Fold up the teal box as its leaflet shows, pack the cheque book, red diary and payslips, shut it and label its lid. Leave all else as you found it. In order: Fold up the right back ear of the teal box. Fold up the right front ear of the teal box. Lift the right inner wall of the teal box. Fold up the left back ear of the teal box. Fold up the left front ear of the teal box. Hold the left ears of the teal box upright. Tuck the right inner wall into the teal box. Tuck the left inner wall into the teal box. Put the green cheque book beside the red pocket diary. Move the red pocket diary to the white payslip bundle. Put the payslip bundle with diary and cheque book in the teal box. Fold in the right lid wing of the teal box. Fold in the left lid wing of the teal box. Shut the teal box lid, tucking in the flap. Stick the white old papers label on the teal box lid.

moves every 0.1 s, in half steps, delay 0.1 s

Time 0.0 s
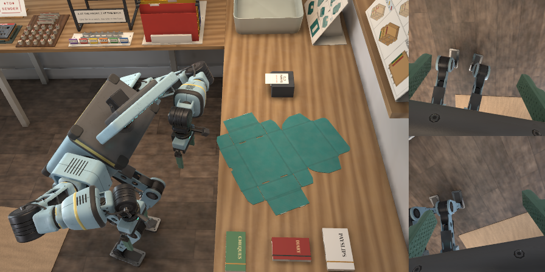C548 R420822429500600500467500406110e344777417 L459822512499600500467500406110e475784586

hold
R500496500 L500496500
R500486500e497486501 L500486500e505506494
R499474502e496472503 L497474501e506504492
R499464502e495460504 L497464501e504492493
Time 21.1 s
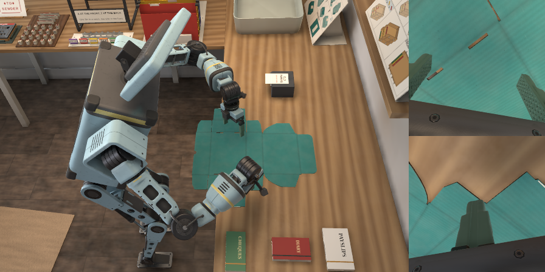C548 R523861498507596528431525432000e458831441 L507863580501599489561490422110e468806654

R503498499519528516500 L469498452489470517500
R501498498519528516500 L468500454489470517500
R502498496520526517500 L470500453489470517500
R505498496520526517500 L470502453490470520500
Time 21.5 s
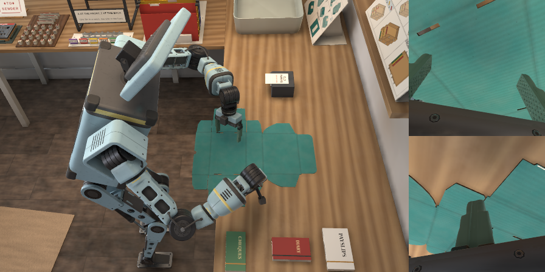C548 R523861497502591541416524451000e456833442 L500863569492598480579494438110e469810650

R505496498519528516500 L473510457491472518500
R504496497519528516500 L477528466491478513500
R504496497520528517500 L487540477494486508500
R506498497520528517500 L494548490e492518494
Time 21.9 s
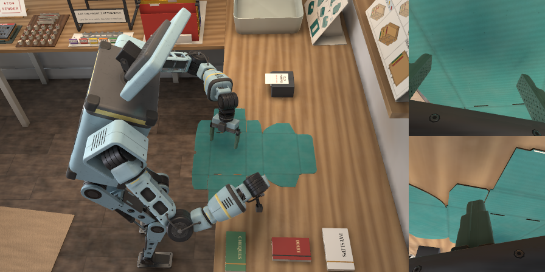C548 R524860496501584554406518472000e454835443 L495866561485595472589500454110e468815646

R506498497519526516500 L497540496500498500500
R505496496519526516500 L500522500
R504496497520528517500
R506496497520528517500
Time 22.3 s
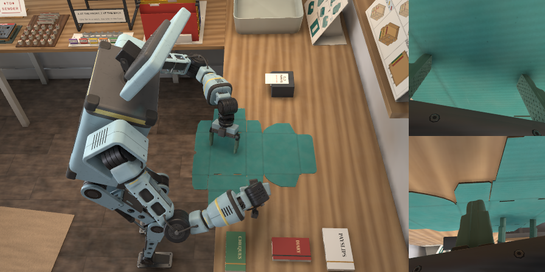C548 R525859496502576565400508494000e452837443 L494872560485595471590501456110e467818645

R506498497515520515500
R503498499508510506500
hold
hold
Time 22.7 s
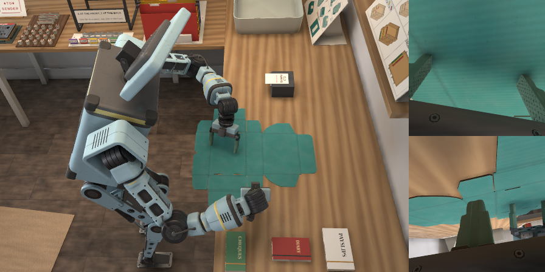C548 R526858495505569572400500507000e449839444 L494872560485595471590501456110e467818645

hold
hold
hold
L500508500
L500510500
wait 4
R502518505 L499508502499500493500
R503534511 L499506502498500486500
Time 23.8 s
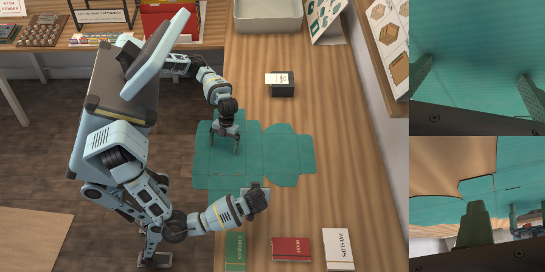C548 R526858495505570572400500507000e449839444 L494872560485595472590501456110e467818645

R501538512 L499506502498500483500
R501532512 L499504502499500481500
R502526510 L499504502499500481500
R502524510 L499504502499500484500
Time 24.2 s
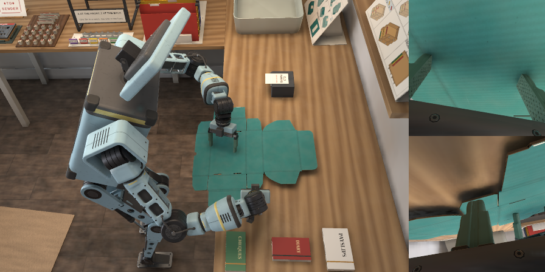C548 R526866497505570572400500507000e448841446 L494872560495595471589491456110e466818647

R501524507 L500504500500500487500
R502524510 L500504500498500490500
R502516522
R502508535
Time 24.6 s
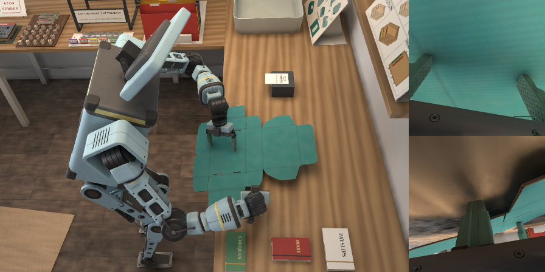C548 R526871499505570572400500507000e448842448 L494872560504595470588482456110e464818649

R503500538 L500506500501500498500
R502496530
R502484522 L500506500500500504500
R501472521 L502508501499500511500
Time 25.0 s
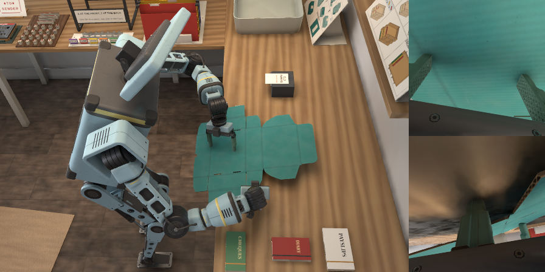C548 R527871506505570571400500507000e449843452 L494872560505595471588482456110e464819649

R502460530 L503510499501502516500
R502454544 L503510499501502519500
R504458554 L503510499500500518500
R503468558 L502510501500500513500
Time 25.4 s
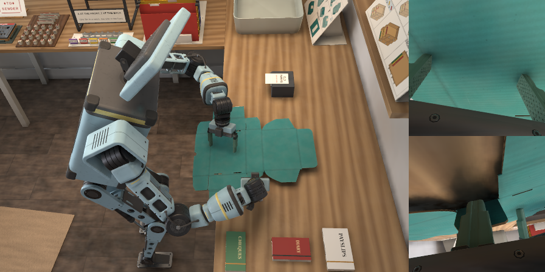C548 R527863512505570571400500507000e452842454 L494872560493596471589493456110e466818647

R503482563 L502510501500500509500
R505498564 L502510501500500504500
R506514562e513502532
R505530559
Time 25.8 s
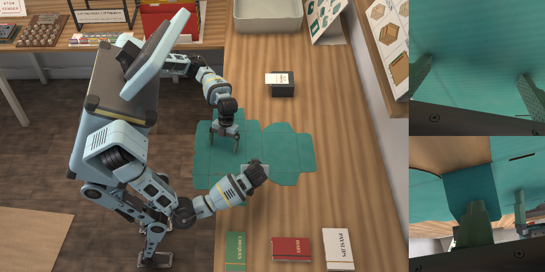C548 R528859525505570571400500507000e456842461 L494872560485595471590501456110e467818645

R504542549
R503550538
R502542522
R501528507
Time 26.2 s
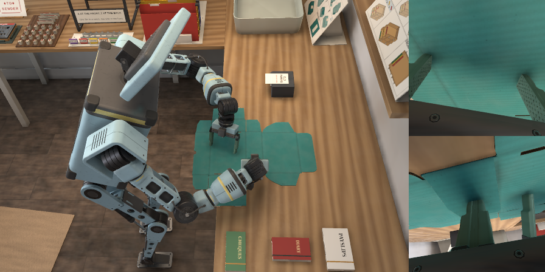C548 R529867536505570571400500507000e456843467 L494872560485595471590501456110e467818645

R500514500
hold
R501512498497500501500
hold
R501506498
R500468496
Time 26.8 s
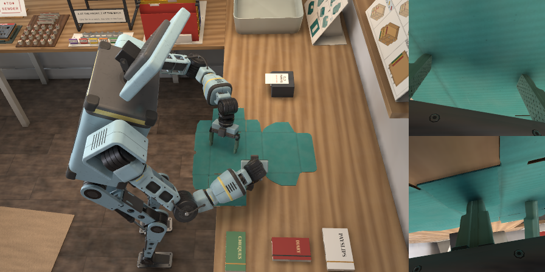C548 R529870537505569572400501507000e456844468 L494872560485595471590501456110e467818645

R498426495
R494400490
R481406484501496498500
R457436466501492494500
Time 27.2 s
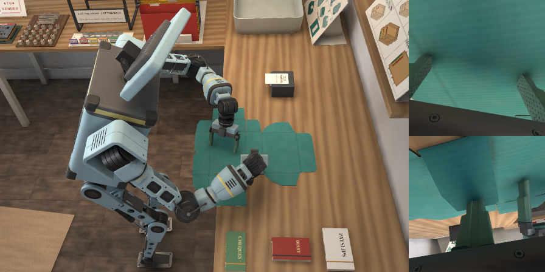C548 R528857536505570571400500507000e458842466 L494872560485595471590501456110e467818645

R431470451500490491500
R417496443498490490500
R412504443498488490500
R413508441500488491500
